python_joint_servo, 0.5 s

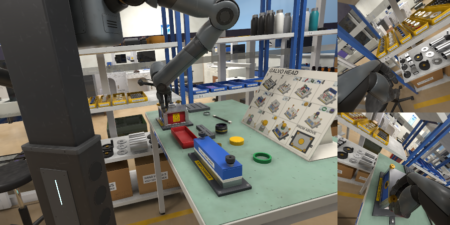R joints 30 71 -95 124 -16 -53 103, 370 -172 106, 0 0 -100, 99 13 0, 16, tips 12 31 123, 25 62 124, 6 64 124, -13 41 58. L joints -39 50 -24 121 -19 -59 96, 301 375 88, 0 -1 -100, -71 -70 1, 12, tips 16 -32 123, 25 -61 124, 6 -61 125, -13 -40 67. Torso joints 860. Base. Camera -589 -522 377, 91 31 -28, 30 -95 -8
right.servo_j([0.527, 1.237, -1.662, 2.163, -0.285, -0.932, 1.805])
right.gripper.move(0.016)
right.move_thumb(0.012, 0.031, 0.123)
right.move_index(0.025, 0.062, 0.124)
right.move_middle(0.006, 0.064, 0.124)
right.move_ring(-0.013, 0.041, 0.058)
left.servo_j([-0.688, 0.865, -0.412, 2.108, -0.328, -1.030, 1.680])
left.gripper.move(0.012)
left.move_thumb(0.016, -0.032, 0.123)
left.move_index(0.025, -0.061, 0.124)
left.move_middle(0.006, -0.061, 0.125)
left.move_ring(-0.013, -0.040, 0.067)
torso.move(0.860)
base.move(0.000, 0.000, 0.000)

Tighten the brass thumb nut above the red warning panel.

right.servo_j([0.490, 1.159, -1.624, 2.170, -0.218, -1.162, 1.940])
right.gripper.move(0.000)
right.move_thumb(0.024, 0.058, 0.111)
right.move_index(0.024, 0.050, 0.119)
right.move_middle(0.006, 0.052, 0.119)
right.move_ring(-0.013, 0.042, 0.056)
left.servo_j([-0.685, 0.864, -0.413, 2.102, -0.328, -1.026, 1.681])
left.move_middle(0.006, -0.061, 0.124)
torso.move(0.861)
base.move(0.000, 0.000, -0.001)
